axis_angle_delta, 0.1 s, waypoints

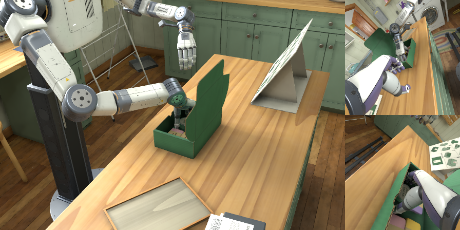R 481 77 820, -1 0 -100, 4 100 0, 91, tips 15 -6 125, 21 99 126, 4 101 125, -13 100 121, -28 101 104. L 384 286 954, 10 -20 -98, -43 87 -22, 48, tips 15 -15 124, 21 -78 125, 4 -78 125, -12 -79 121, -27 -81 109. Base. Camera 996 -985 1624, -39 74 -55, 89 45 -3

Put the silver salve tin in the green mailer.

right position: 0.4 -0.9 5.0; rotation: -0.59 -0.33 0.73 0.1; gripper: 9.1; thumb: 0.0 -0.1 0.0; index: 0.0 0.0 0.0; middle: 0.0 -0.1 0.0; ring: 0.0 0.0 0.0; little: 0.0 -0.1 0.0
left position: 0.0 0.0 0.0; rotation: -0.72 -0.50 -0.47 0.3; gripper: 4.8; thumb: 0.0 0.0 0.0; index: 0.0 0.0 0.0; middle: 0.0 0.1 0.0; ring: 0.0 0.0 0.0; little: -0.1 0.1 0.1
base: 0.0 -0.1 0.0
